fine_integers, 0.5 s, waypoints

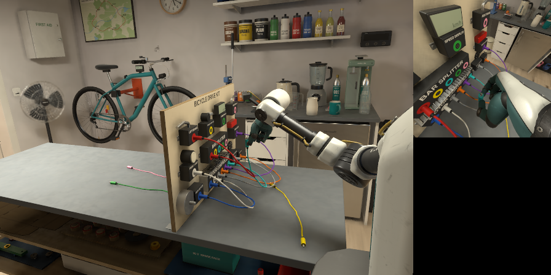R 533 -570 202, 38 29 -88, 36 -92 -15, 1, tips 15 34 108, 18 55 110, 6 45 62, -11 43 56, -22 42 50. Base. Camera 68 391 560, 54 -79 -29, -84 -55 -5
53267,-57046,20218,-27964,-4752,-6424,150,1460,3360,10764,1847,5490,10952,634,4529,6233,-1054,4316,5570,-2193,4215,5043,0,0,0

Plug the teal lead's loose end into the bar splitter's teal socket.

51426,-56842,17253,-25926,-9717,-5584,0,1657,4759,9865,2150,3989,9954,635,4528,6245,-998,4365,5486,-2214,4238,4980,2,0,-1
